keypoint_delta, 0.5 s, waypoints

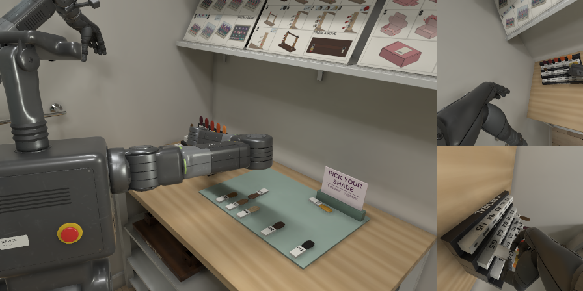R -6 527 1240, 68 47 56, -64 2 77, 10, tips 18 29 106, 18 64 108, 7 44 63, -10 42 56, -22 42 52. L -422 142 1094, 1 100 8, -20 8 -98, 96, tips 15 12 123, 21 -106 124, 4 -106 125, -13 -107 122, -28 -104 102. Base. Camera 650, 1 39 92, 100 -3 0

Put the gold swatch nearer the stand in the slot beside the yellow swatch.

R467525559511444522524444507t500506497i501493497m500500500r500500500l501499501 L500500500 B500500500
